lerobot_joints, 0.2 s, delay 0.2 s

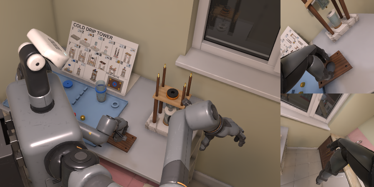R joints 79 94 -65 133 75 -69 64, 542 -224 1338, 0 0 -100, 100 0 0, 96, tips 17 -13 122, 29 106 123, 6 107 125, -18 107 121. L joints -13 33 -41 100 -23 -70 90, 391 268 852, -6 8 -100, -78 -62 0, 41, tips 17 -18 124, 26 -76 125, 6 -76 124, -13 -41 66. Torso joints 867. Base. Camera -14 -780 2315, 30 62 -72, 91 -40 3
{"right_j1.pos": 79.2, "right_j2.pos": 94.2, "right_j3.pos": -65.2, "right_j4.pos": 132.5, "right_j5.pos": 74.8, "right_j6.pos": -68.9, "right_j7.pos": 63.7, "right_grip.pos": 100, "right_thumb_x.pos": 16.8, "right_thumb_y.pos": -12.7, "right_thumb_z.pos": 121.9, "right_index_x.pos": 29.1, "right_index_y.pos": 106.0, "right_index_z.pos": 123.5, "right_middle_x.pos": 5.6, "right_middle_y.pos": 107.0, "right_middle_z.pos": 124.6, "right_ring_x.pos": -18.0, "right_ring_y.pos": 106.8, "right_ring_z.pos": 121.1, "left_j1.pos": -12.7, "left_j2.pos": 32.7, "left_j3.pos": -41.0, "left_j4.pos": 100.0, "left_j5.pos": -23.4, "left_j6.pos": -70.4, "left_j7.pos": 90.2, "left_grip.pos": 43, "left_thumb_x.pos": 16.7, "left_thumb_y.pos": -17.7, "left_thumb_z.pos": 123.9, "left_index_x.pos": 26.1, "left_index_y.pos": -75.6, "left_index_z.pos": 124.7, "left_middle_x.pos": 5.6, "left_middle_y.pos": -75.9, "left_middle_z.pos": 124.4, "left_ring_x.pos": -13.1, "left_ring_y.pos": -40.6, "left_ring_z.pos": 66.3, "t1.pos": 867.3, "forward.pos": 0.0, "left.pos": 0.0, "turn_left.pos": 0.0}

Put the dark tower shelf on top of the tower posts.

{"right_j1.pos": 79.1, "right_j2.pos": 94.1, "right_j3.pos": -65.2, "right_j4.pos": 132.5, "right_j5.pos": 74.8, "right_j6.pos": -68.9, "right_j7.pos": 63.7, "right_grip.pos": 100, "right_thumb_x.pos": 16.8, "right_thumb_y.pos": -12.7, "right_thumb_z.pos": 121.9, "right_index_x.pos": 29.1, "right_index_y.pos": 105.9, "right_index_z.pos": 123.5, "right_middle_x.pos": 5.6, "right_middle_y.pos": 107.0, "right_middle_z.pos": 124.6, "right_ring_x.pos": -18.0, "right_ring_y.pos": 106.8, "right_ring_z.pos": 121.1, "left_j1.pos": -15.3, "left_j2.pos": 32.8, "left_j3.pos": -41.7, "left_j4.pos": 97.4, "left_j5.pos": -26.6, "left_j6.pos": -67.4, "left_j7.pos": 93.6, "left_grip.pos": 43, "left_thumb_x.pos": 16.6, "left_thumb_y.pos": -17.8, "left_thumb_z.pos": 123.9, "left_index_x.pos": 26.2, "left_index_y.pos": -75.5, "left_index_z.pos": 124.7, "left_middle_x.pos": 5.6, "left_middle_y.pos": -76.3, "left_middle_z.pos": 124.1, "left_ring_x.pos": -13.3, "left_ring_y.pos": -40.6, "left_ring_z.pos": 65.9, "t1.pos": 867.3, "forward.pos": 0.1, "left.pos": 0.1, "turn_left.pos": 0.0}
